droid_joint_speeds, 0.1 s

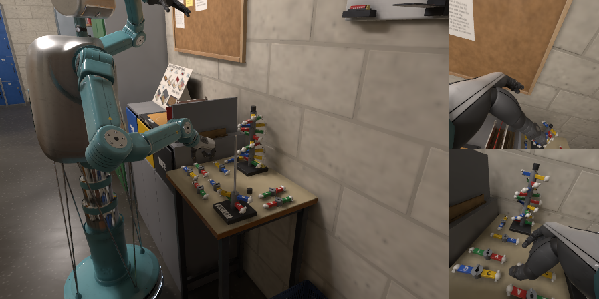R joints -13 56 -9 126 34 -45 60, 384 -264 123, 9 46 -88, 98 -18 0, 32, tips 16 14 125, 15 79 126, 7 43 74. L joints 106 27 -41 114 67 -102 120, 433 51 666, 31 -78 -55, -92 -39 4, 96, tips 15 12 123, 21 -106 124, 4 -106 125. Torso joints 387. Base. Camera -58 -1225 595, 45 80 -38, 87 -49 0

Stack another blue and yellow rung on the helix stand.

[0.61, 0.25, -0.63, -0.29, 0.73, 0.26, -0.80, 0.67, 0.000, 0.000, 0.000, 0.000, 0.000, 0.000, 0.000, 0.000, 0.000, 0.00, 0.00, 0.00, -0.01, 0.00, 0.00, 0.00, 0.00, 0.000, 0.000, 0.000, 0.000, 0.000, 0.000, 0.000, 0.000, 0.000, 0.000, 0.000, 0.000, 0.00]
